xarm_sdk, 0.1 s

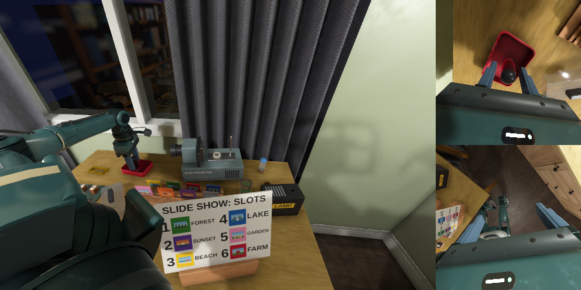R 353 -264 415, 0 0 -100, 0 -100 0, 110. L 272 677 46, 1 0 -100, -71 -70 -1, 48. Base. Head 41 34. Camera 96 58 504, 62 54 -56, 66 -75 0
right.set_servo_cartesian([353.4, -263.6, 414.7, 180.0, -0.1, 0.0])
right.set_gripper_position(850)
left.set_servo_cartesian([272.0, 677.0, 46.1, -179.7, -0.3, -45.3])
left.set_gripper_position(370)
base.move(0.0, 0.0, 0.0)
head.move(41.1, 34.3)

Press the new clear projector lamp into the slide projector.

right.set_servo_cartesian([353.4, -263.7, 414.7, 180.0, -0.1, 0.0])
left.set_servo_cartesian([272.1, 677.0, 46.2, -179.7, -0.3, -45.3])
base.move(0.1, 0.0, 0.0)
